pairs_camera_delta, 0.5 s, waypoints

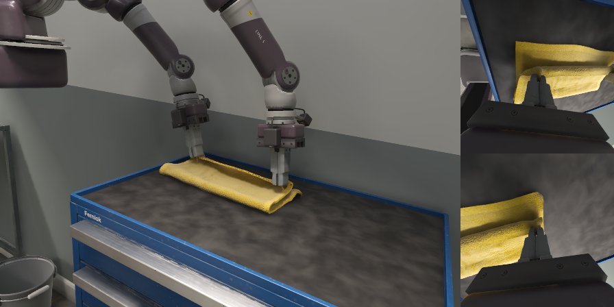R 112 58 746, 1 99 10, 79 5 -61, 5. L -91 -4 893, 18 98 4, 75 -11 -66, 5. Camera 307, 8 -96 -28

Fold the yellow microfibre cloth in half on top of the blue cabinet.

R: position x=+4 y=+13 z=+13 rotation rx=+0.0 ry=-0.5 rz=+0.0 grip=+2 | L: position x=+4 y=+13 z=+15 rotation rx=-0.4 ry=-0.4 rz=-0.6 grip=+1
